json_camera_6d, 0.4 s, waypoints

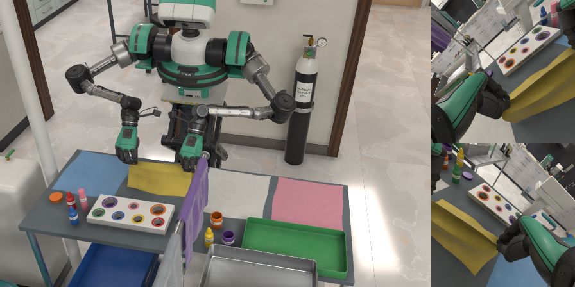R -307 70 1630, 2 82 58, -12 58 -81, 0, tips 15 35 123, 21 45 124, 5 42 123, -13 47 122, -28 49 109. L -108 95 1600, -4 81 58, 28 -55 79, 0, tips 17 -33 123, 21 -46 124, 5 -43 123, -13 -47 122, -28 -49 109. Base. Camera 1115, 1 -81 -59
{"right": {"position": [-0.307, 0.070, 1.630], "rotation": [0.993, 0.050, -0.109, -0.118, 0.577, -0.808], "gripper": 0.000, "thumb": [0.015, 0.035, 0.123], "index": [0.021, 0.045, 0.124], "middle": [0.005, 0.042, 0.123], "ring": [-0.013, 0.047, 0.122], "little": [-0.028, 0.049, 0.109]}, "left": {"position": [-0.108, 0.095, 1.600], "rotation": [-0.959, -0.195, 0.207, 0.281, -0.547, 0.789], "gripper": 0.000, "thumb": [0.017, -0.033, 0.123], "index": [0.021, -0.046, 0.124], "middle": [0.005, -0.043, 0.123], "ring": [-0.013, -0.047, 0.122], "little": [-0.028, -0.049, 0.109]}, "base": [0.000, 0.000, 0.000]}

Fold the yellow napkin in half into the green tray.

{"right": {"position": [-0.307, 0.042, 1.610], "rotation": [0.994, 0.043, -0.104, -0.109, 0.570, -0.814], "gripper": 0.000, "thumb": [0.021, 0.074, 0.101], "index": [0.018, 0.024, 0.112], "middle": [0.005, 0.035, 0.118], "ring": [-0.013, 0.048, 0.121], "little": [-0.027, 0.050, 0.109]}, "left": {"position": [-0.108, 0.067, 1.579], "rotation": [-0.959, -0.197, 0.205, 0.281, -0.552, 0.785], "gripper": 0.000, "thumb": [0.021, -0.074, 0.101], "index": [0.017, -0.023, 0.112], "middle": [0.006, -0.034, 0.117], "ring": [-0.013, -0.048, 0.122], "little": [-0.028, -0.049, 0.109]}, "base": [-0.001, 0.000, 0.000]}
